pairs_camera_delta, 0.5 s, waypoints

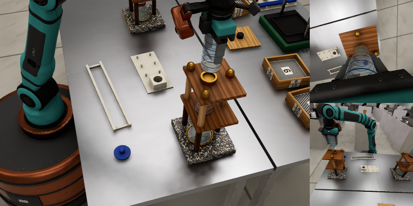R 158 -139 930, 0 66 75, 27 72 -64, 58. Base. Camera 1008, 0 -67 -75

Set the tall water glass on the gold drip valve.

position x=-1 y=+7 z=+7 rotation rx=+0.0 ry=+0.1 rz=-0.1 grip=-11 | base forward=+0 left=+0 turn_left=+0.0
